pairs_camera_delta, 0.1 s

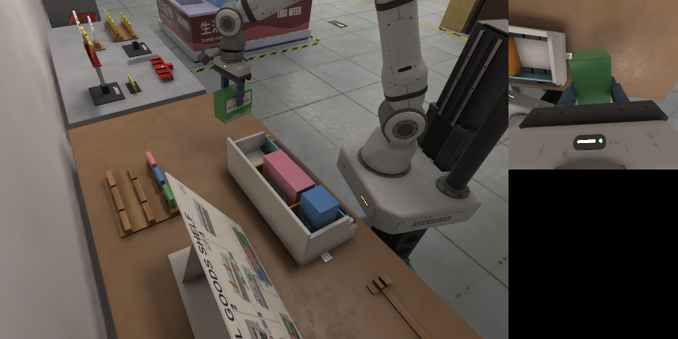R -65 -217 919, -3 72 69, -67 -53 52, 55. Base. Camera 665, 2 -72 -69

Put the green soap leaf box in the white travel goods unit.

position x=+18 y=+17 z=-32 rotation rx=+0.4 ry=-13.0 rz=-12.8 grip=-2 | base forward=+0 left=+0 turn_left=+0.0
